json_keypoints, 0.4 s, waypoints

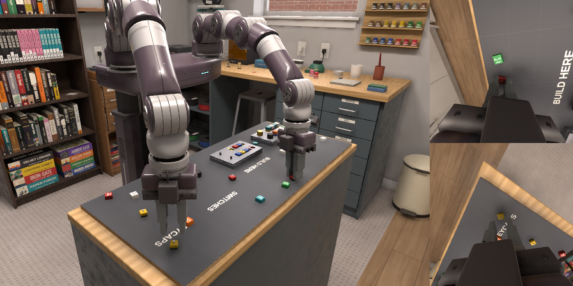R 543 -445 903, 1 0 -100, -73 -68 0, 24. L 597 -49 874, 10 -3 -99, -95 28 -10, 14. Base. Camera 917 -755 1283, -60 69 -40, 75 66 1
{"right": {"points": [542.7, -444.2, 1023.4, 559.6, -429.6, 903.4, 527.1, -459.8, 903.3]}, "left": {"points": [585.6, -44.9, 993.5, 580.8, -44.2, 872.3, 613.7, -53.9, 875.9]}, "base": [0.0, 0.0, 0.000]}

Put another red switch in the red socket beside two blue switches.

{"left": {"points": [579.4, -43.1, 1014.0, 581.2, -44.2, 893.6, 600.8, -49.7, 895.7]}, "base": [-0.2, 0.2, 0.000]}
